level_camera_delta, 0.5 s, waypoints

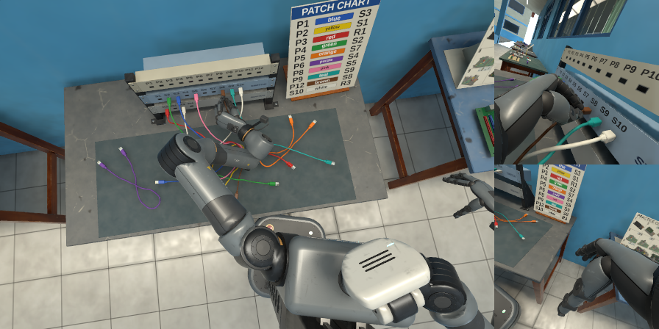R 674 971 103, -30 95 -4, -7 2 100, 96, tips 17 -13 122, 29 106 123, 6 107 125, -18 107 121. L -85 998 456, -16 35 92, 96 27 7, 0, tips 15 -41 124, 24 -53 125, 6 -50 125, -13 -41 64. Base. Camera 1196, 0 98 21, 100 0 0

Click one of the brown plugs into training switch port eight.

R499500503500500500500t500500500i500500500m500500500r500500500 L500502506499501500518t502512500i501488501m500484500r500501503 B500500500
